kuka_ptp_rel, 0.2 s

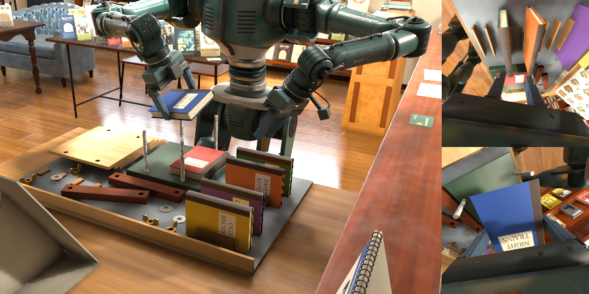R joints 84 11 -82 75 106 -91 -18, 442 40 216, -33 24 -91, -93 10 36, 105. L joints 74 76 -82 110 106 -63 105, 422 274 175, 11 -48 -87, 96 -17 21, 40. Torso joints 488. Base. Camera 1364 686 603, -79 -45 -42, -50 87 2

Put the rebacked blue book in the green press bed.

R: PTP_REL {A1 0.39, A2 -0.30, A3 -0.55, A4 0.23, A5 -1.95, A6 -2.90, A7 -15.80}
R: GRIP(94.9)
L: PTP_REL {A1 -1.02, A2 -0.54, A3 0.08, A4 -1.02, A5 -3.71, A6 -4.76, A7 11.05}
SET_torso({t1 1.2})
